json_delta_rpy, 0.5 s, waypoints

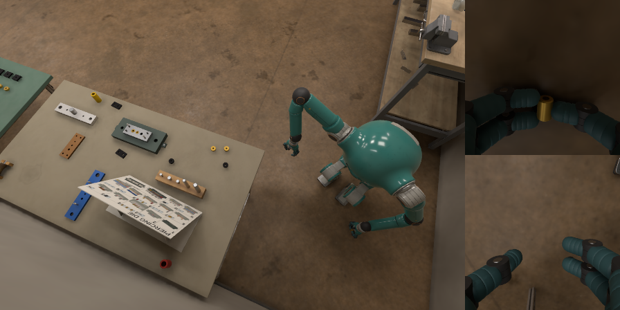R 289 -397 398, -5 0 -100, -19 98 1, 40, tips 0 -29 145, 12 28 146, -12 28 146. L 192 314 2, 0 -1 -100, 62 79 -1, 9, tips 0 16 129, 12 -11 131, -12 -10 131. Base. Camera 1026 -54 1983, -23 -33 -92, -79 61 -2

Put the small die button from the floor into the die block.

{"right": {"position": {"x": 0.3, "y": 0.2, "z": 0.1}, "rotation": {"roll": 0.1, "pitch": -0.1, "yaw": 0.0}, "thumb": {"thumb_x": 0.0, "thumb_y": -0.1, "thumb_z": 0.0}, "index": {"index_x": 0.0, "index_y": 0.1, "index_z": -0.4}, "middle": {"middle_x": 0.0, "middle_y": 0.1, "middle_z": -0.4}}, "left": {"position": {"x": -0.2, "y": 0.1, "z": 21.0}, "grip": 0.00, "thumb": {"thumb_x": 0.0, "thumb_y": -5.5, "thumb_z": -2.6}, "index": {"index_x": 0.0, "index_y": 4.5, "index_z": -2.6}, "middle": {"middle_x": 0.0, "middle_y": 4.6, "middle_z": -2.6}}, "base": {"forward": 0.1, "left": 0.0, "turn_left": 0.0}}
